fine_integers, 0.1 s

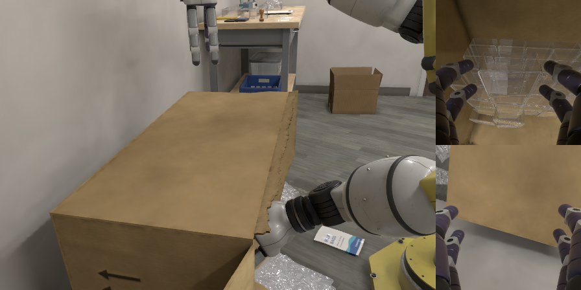R 797 -489 921, 0 0 -100, 17 98 0, 202, tips 29 -117 235, 29 116 235, -29 116 235, -29 -116 235. L 907 -19 484, 77 -40 -50, -46 -89 0, 144, tips 29 86 234, 29 -84 234, -29 -85 234, -29 85 235. Camera 1073 710 1130, -23 -88 -42, -96 27 -4
79675,-48876,92118,-2725,-31279,26,20170,2949,-11659,23465,2948,11637,23472,-2948,11637,23472,-2948,-11635,23472,90653,-1947,48354,24634,-6012,14157,14445,2948,8556,23440,2948,-8449,23449,-2948,-8476,23449,-2948,8453,23460

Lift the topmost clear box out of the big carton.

79678,-48851,92117,-2724,-31296,-3,20170,2949,-11659,23465,2948,11634,23473,-2948,11634,23473,-2948,-11634,23473,92298,-2773,48358,24630,-6011,14192,14356,2948,8496,23444,2948,-8432,23432,-2948,-8469,23432,-2948,8424,23444
